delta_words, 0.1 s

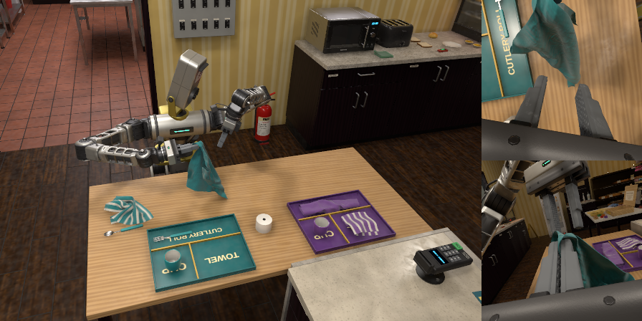R -152 864 1291, 95 -14 29, 29 0 -96, 2. L -46 857 1317, -36 93 -11, 10 16 98, 34. Base. Camera 1178, 2 58 81, 100 -4 0

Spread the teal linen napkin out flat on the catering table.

R right 0 open 1 L right 0 tipaway 0 B500500500
